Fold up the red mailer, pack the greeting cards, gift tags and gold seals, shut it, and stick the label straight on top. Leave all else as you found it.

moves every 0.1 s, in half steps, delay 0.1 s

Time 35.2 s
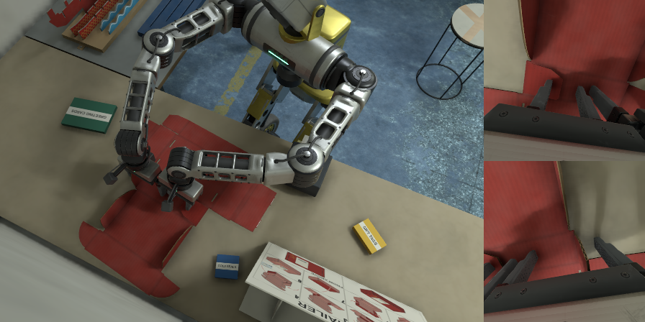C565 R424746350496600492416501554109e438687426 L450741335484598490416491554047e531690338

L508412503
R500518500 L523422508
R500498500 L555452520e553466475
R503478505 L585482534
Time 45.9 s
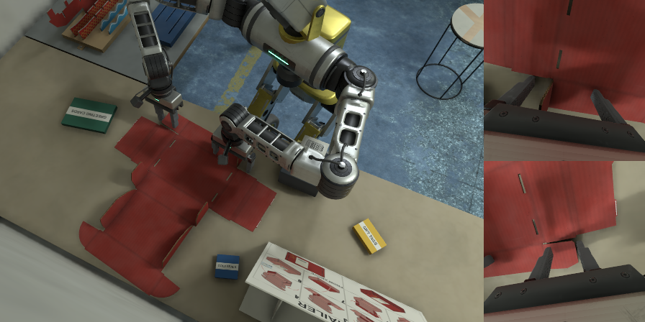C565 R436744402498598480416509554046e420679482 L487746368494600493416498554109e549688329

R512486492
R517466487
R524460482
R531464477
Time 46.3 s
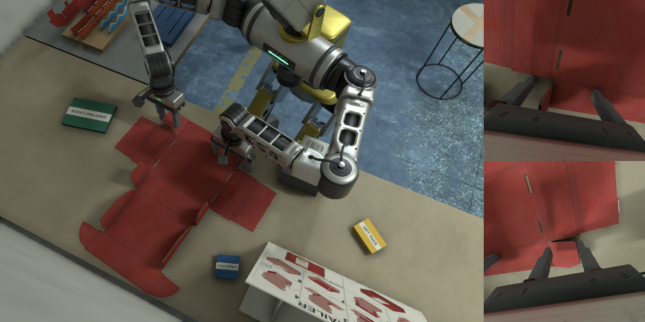C565 R440739400497598480416509554047e421676479 L487746368494600493416499554109e548688329

R535472474
R537478472
R539484473e509476461
R539492473
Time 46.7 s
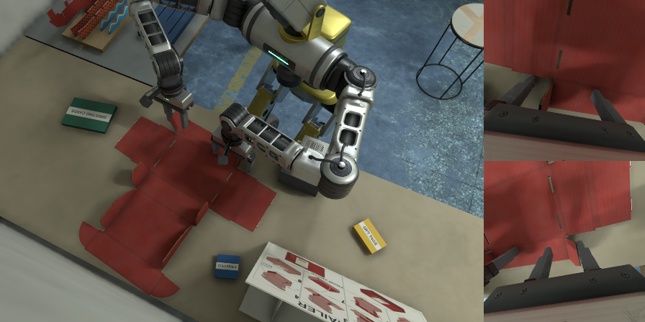C565 R447734395498598480416509554047e422673474 L487746368494600493416499554109e549688329

R540502471
R540510471
R537518474
R533526475
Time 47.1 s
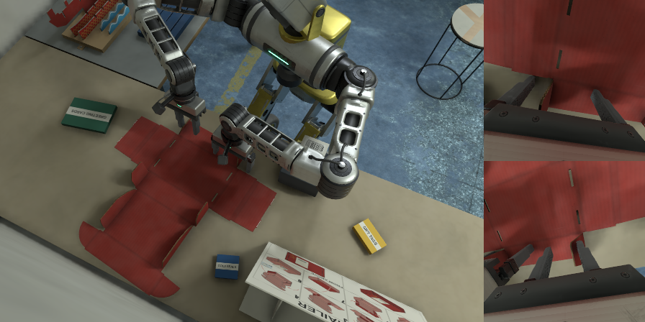C565 R457735389498598480416509554047e424670462 L487746368494600493416499554109e548688329

R526534480
R519536485
R512532492
R507526493e502504486
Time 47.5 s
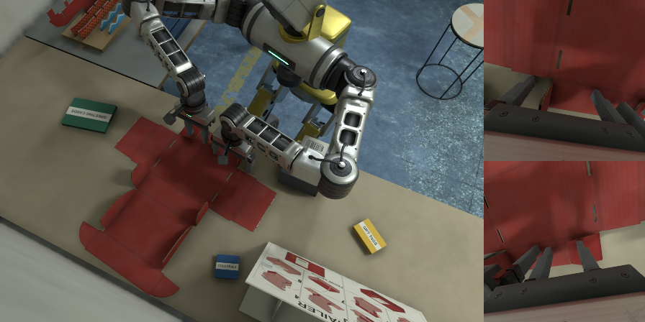C565 R461741386498598480416509554047e425672456 L487746368494600493416499555109e548688329

R505516497
R500506498
hold
hold
R498472500
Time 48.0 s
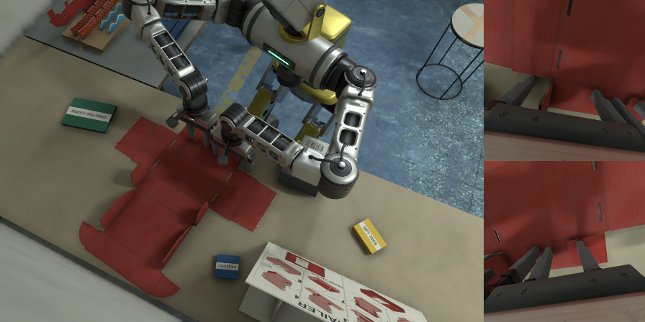C565 R462743385497598480416509554047e425672455 L487746368494600493416499554109e548688329

R498440500
R498424502
R497428508502500498481 L502514498
R486448534511500498500e503478531 L502496498
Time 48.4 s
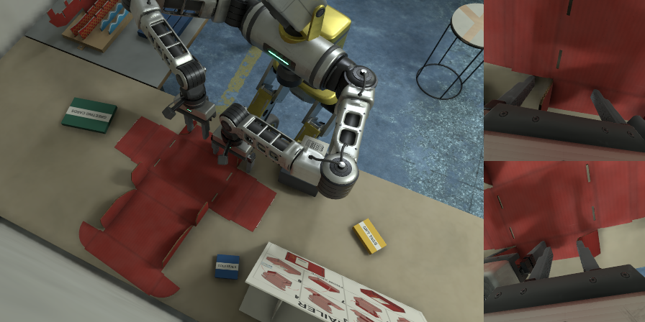C565 R462729386498598481416509554028e426667458 L487746368494600493416499554109e548688329

R472470564516500499481e497486548 L497478493
R467490583521500498500e489500559 L475472467
R468504586521500498492e488512557 L454482439
R474522564517500497500e491516541 L444494425
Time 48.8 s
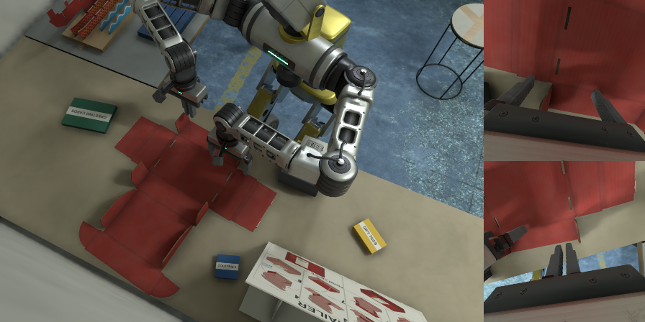C565 R456725400499600492416504555000e425666467 L484742363497600492416502554110e547686330

R482536542513500498500 L444498427
R493542519 L452506439
R497540506 L466516453
R500524500 L482524474
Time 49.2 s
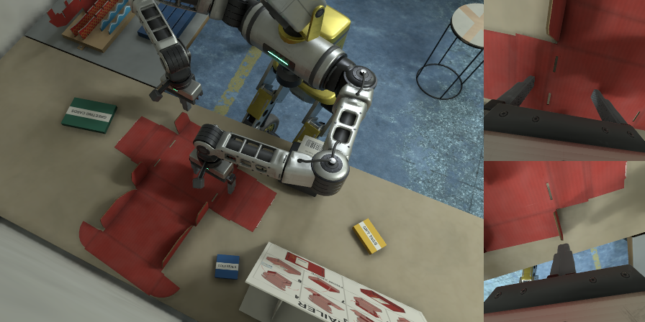C565 R453733407500600499416500555000e423670473 L472743348498600492416502554110e543688331

L493526493
L498524500
L500524498
L500524498
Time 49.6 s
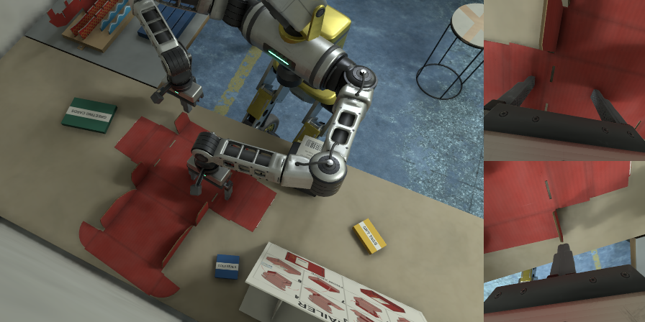C565 R453734407500600499416500555000e423671473 L471746347495600492416500555109e543690331

hold
hold
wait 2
R495502495502498500500
R490500490
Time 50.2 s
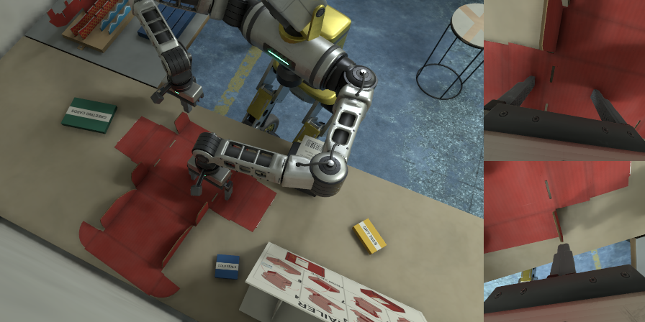C565 R453734407500600500416500554000e423671472 L471746347495600493416500555109e543690331

R487494483
R482486474
R478484466
R471482458 L502524500
